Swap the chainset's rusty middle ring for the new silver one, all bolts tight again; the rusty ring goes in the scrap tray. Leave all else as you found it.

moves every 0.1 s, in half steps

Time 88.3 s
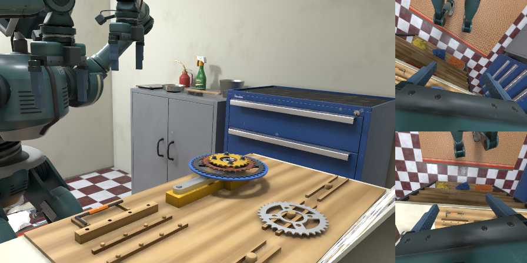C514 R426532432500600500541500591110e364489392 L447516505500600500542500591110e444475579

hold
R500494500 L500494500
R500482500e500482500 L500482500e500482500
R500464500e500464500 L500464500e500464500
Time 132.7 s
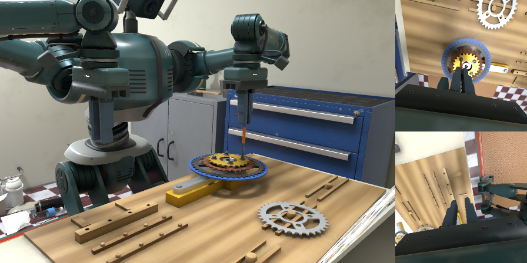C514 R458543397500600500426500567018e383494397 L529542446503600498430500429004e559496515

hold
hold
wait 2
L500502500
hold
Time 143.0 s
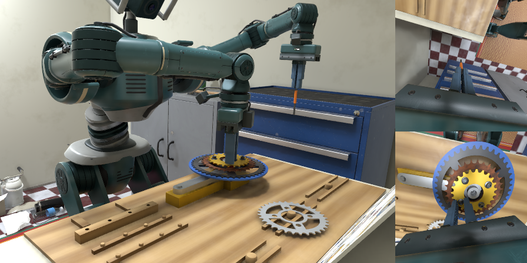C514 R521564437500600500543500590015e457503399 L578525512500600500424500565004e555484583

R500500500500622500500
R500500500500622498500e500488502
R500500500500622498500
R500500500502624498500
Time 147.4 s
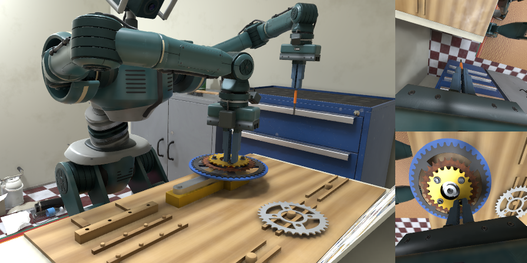C514 R521563437500600499593500463008e457499400 L578525512500600500424500565004e555484583

R500500502500376500500
R500500502500376500500
R500500502500374500500e500510498
R500500502500376502500
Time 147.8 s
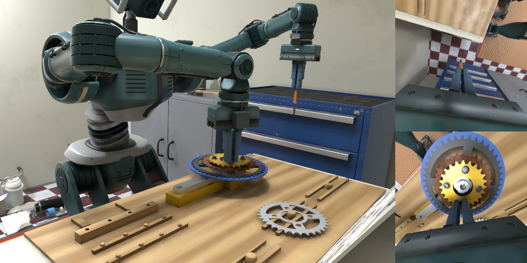C514 R521563437500600500587500550008e456501399 L578525512500600500424500565004e555484583

R500500502500376502500
R500500500500376500500
R500500500500376500500e498506498
R500500500500376502500
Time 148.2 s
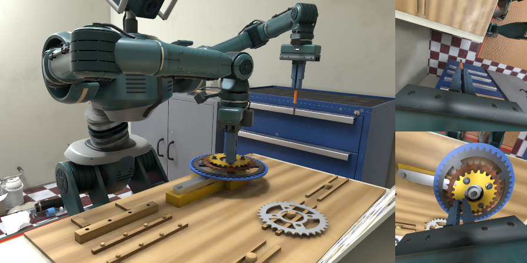C514 R521563437500600500516500599008e456503399 L578525512500600500424500565004e555484583

R500500502500384502500
R500500502500426500500
R500500500500472500500
hold
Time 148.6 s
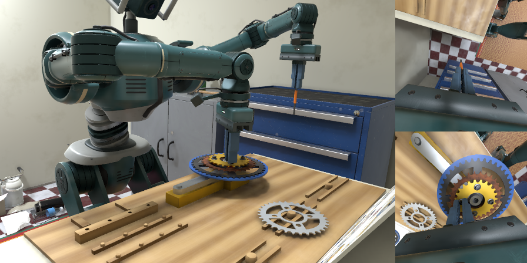C514 R521563437500600500472500596008e457505399 L578525512500600500424500565004e555484583

hold
R500500500500506500507
R500500500500520500500
R500500500500558500500
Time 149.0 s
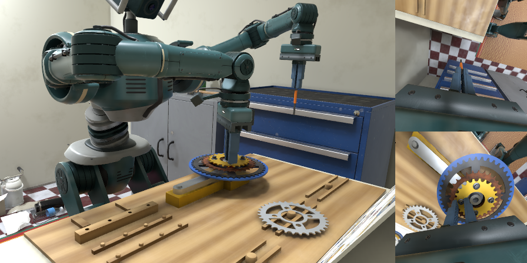C514 R521563437500600500483500598015e457505399 L578525512500600500424500565004e555484583

R500500500500596500500e500488502
R500500500500618500500
R500500500500622498500
R500500500500624498500
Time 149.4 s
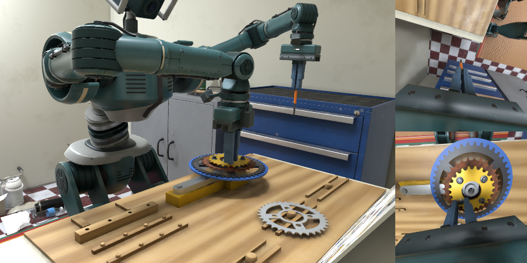C514 R521563437500600500561500579015e457503399 L578525512500600500424500565004e555484583

R500500500500624500500
R500500500502622500500e500488502
R500500500500622500500
R500500500500622500500
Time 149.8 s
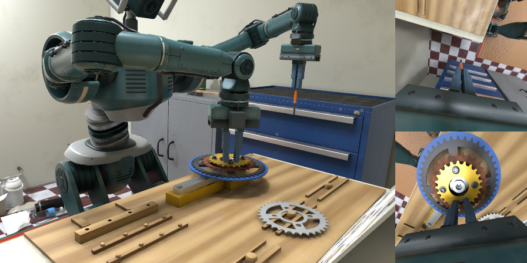C514 R521563437499600500600501503015e457500400 L578525512500600500424500565004e555484583

R500500500500624500500
R500500500500624498500e496482502
R500500500500622498500
R500500500500622500500
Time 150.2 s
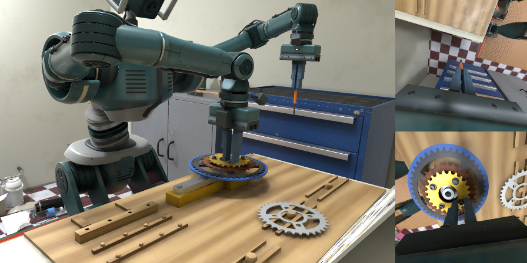C514 R521564437500600500565500424015e457497400 L578525512500600500424500565004e555484583

R500500500500622500500
R500500500500622500500
R500500500500622500500e500480506
R500500500500622498500
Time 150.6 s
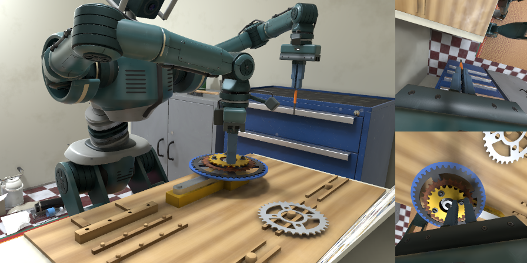C514 R521563437500600500483500402015e457495401 L578525512500600500424500565004e555484583

R500498500500622498500
R500500500500624500500
R500500500500622500500
R500500500500622500500
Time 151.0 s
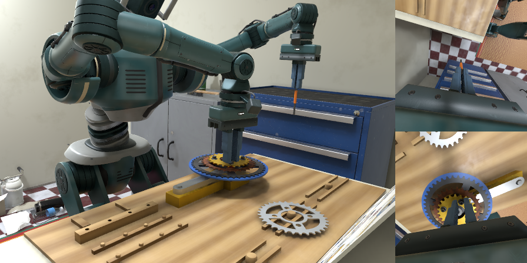C514 R521564437500600500413500451015e457491402 L578525512500600500424500565004e555484583

R500500500500622500500e500476510
R500500500500622498500
R500500500500624498500
R500500500502624500500
